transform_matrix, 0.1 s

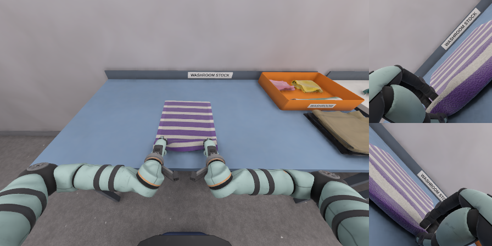R 491 -95 821, 53 -1 -85, 85 -2 53, 6, tips 13 30 104, 17 48 105, 4 48 105. L 492 88 825, 53 -2 -85, -85 2 -53, 16, tips 13 -25 105, 18 -53 105, 4 -53 105. Base. Head 0 34. Camera 191 0 1295, 69 0 -72, 0 -100 0
right matrix: 0.021 0.849 0.528 0.491 1.000 -0.018 -0.010 -0.095 0.001 0.528 -0.849 0.821; gripper: 0.006; thumb: 0.013 0.030 0.104; index: 0.017 0.048 0.105; middle: 0.004 0.048 0.105
left matrix: -0.025 -0.849 0.527 0.492 -1.000 0.020 -0.016 0.088 0.003 -0.528 -0.849 0.825; gripper: 0.016; thumb: 0.013 -0.025 0.105; index: 0.018 -0.053 0.105; middle: 0.004 -0.053 0.105
base: 0.000 0.000 0.000
head: 0.000 0.599

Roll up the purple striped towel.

right matrix: 0.021 0.849 0.528 0.491 1.000 -0.018 -0.010 -0.096 0.001 0.528 -0.849 0.821; gripper: 0.005; index: 0.017 0.047 0.104; middle: 0.004 0.047 0.105
left matrix: -0.025 -0.849 0.527 0.493 -1.000 0.021 -0.015 0.088 0.001 -0.527 -0.850 0.824; gripper: 0.000; thumb: 0.015 -0.049 0.094; index: 0.017 -0.037 0.099; middle: 0.004 -0.045 0.102
head: 0.000 0.597
